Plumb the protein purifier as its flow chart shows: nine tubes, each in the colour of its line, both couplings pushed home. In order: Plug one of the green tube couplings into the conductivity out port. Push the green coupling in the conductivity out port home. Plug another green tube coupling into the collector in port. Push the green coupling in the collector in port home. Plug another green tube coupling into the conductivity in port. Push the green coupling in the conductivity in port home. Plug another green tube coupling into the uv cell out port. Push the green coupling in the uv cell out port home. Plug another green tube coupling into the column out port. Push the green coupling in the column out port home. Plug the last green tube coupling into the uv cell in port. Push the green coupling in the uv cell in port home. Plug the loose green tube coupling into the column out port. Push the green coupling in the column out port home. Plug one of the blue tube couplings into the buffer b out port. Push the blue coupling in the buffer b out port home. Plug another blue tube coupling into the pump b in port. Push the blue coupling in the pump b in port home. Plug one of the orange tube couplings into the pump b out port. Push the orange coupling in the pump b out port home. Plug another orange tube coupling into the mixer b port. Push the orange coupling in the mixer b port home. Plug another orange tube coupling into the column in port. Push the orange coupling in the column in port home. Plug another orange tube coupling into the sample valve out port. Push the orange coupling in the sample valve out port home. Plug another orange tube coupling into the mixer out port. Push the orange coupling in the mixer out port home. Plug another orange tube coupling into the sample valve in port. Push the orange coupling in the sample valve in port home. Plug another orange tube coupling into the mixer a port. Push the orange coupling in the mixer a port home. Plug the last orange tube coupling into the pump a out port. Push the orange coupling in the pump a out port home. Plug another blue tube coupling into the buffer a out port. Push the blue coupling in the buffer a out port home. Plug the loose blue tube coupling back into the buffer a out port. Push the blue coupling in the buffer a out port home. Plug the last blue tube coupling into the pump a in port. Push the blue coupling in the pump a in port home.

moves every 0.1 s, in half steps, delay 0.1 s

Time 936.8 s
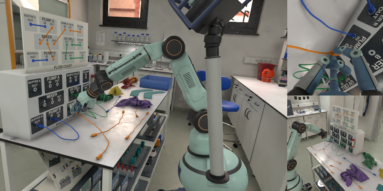C515 R416594481438576520428435523019t500529602i511497641m488499642e530505472

R436536518499490501500
R452522517
R474512511
hold
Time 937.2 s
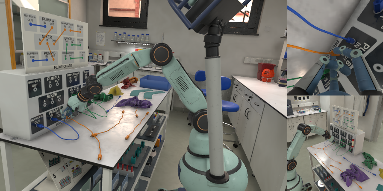C515 R405599483437576517427435520019t500529602i511497641m488499642e522511473

hold
hold
R497498503499504496500
R497496503497506489500
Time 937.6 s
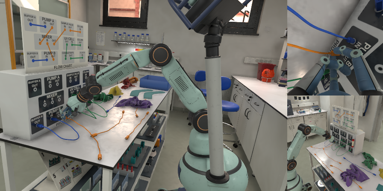C515 R405599484438576518427435521019t500529602i511497641m488499642e521512473

R497496500496508484500
R497494500496508484500
R497496500496508484500
R497496500497508486500
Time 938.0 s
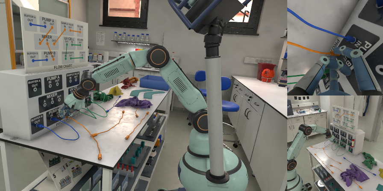C515 R405599484447583518422444527019t500529602i511497641m488499642e519514473

R499496499497506491500
R497500500
R486500506
R470500510
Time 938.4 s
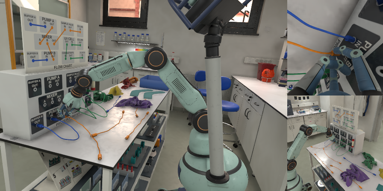C515 R403598484452586519420448530018t500529602i511497641m488499642e515517472

R470498510
R476498507
R482496504
R484498504
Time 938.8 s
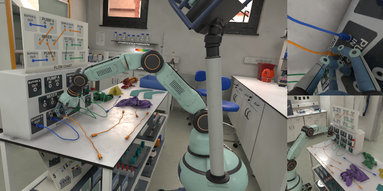C515 R399598485452586519420449530021t500529602i510491639m488495640e512520473

hold
R494498500
R501498499t500499500
R509500497t500499501
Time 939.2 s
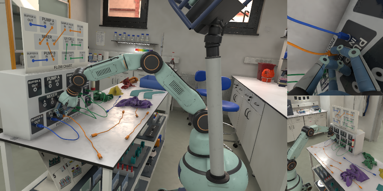C515 R399598486452586519420449530021t500529602i510490638m488495640e512521473

R509498497
Rt500500499i481502490m519499490
Ri481501489m519497489
hold
Ri503503501m500502498
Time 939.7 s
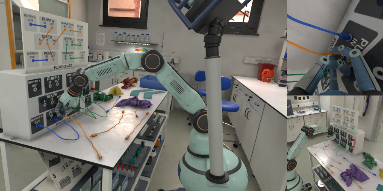C515 R400598485452586519420448530019t500528601i511493640m488498641e513519473

Rt500500501i512507500m490506498
Ri510506498
R500502500i512509501m487508501
R500502500i504509506m496506505
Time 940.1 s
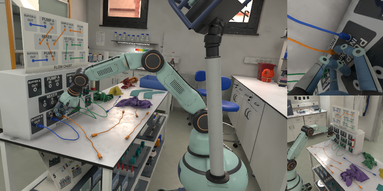C515 R400597485452586519420448530027t500528602i518498639m482502639e513519473

Ri497507506m504504505
Ri494505505m507502504
Ri495503502m505501503
Rt500500499i496503501
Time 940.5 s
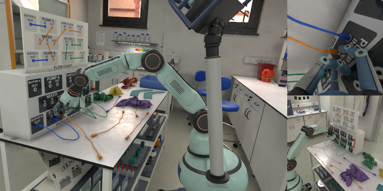C515 R400598485452586519420448530030t500528602i520507645m481509645e513519473

Ri496504502
Rt500501500i496505501
Rt500500501i497505501
Rt500500501
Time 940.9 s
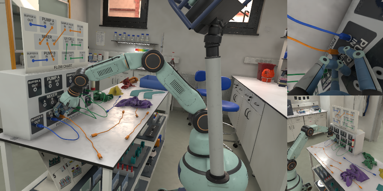C515 R400598485452586519420448530028t500528601i516509647m483509647e513519473

R500496500t500487522i501500499m502500500
R506474500t500452543i507503499m497503500
R513452499t500452538i509503499m496503500
R520454494497500503500i506502500
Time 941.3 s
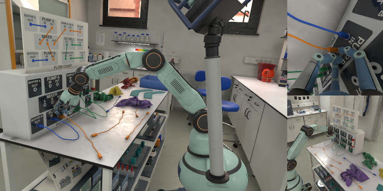C515 R401594485452585519420448530012t500500636i518511646m482511647e514518473

R524472493491502508500t500487505i502501501m498501500
R527480493480508520500t500496501
R530478493470514530500i499500500
R531478495466518537500t500498501
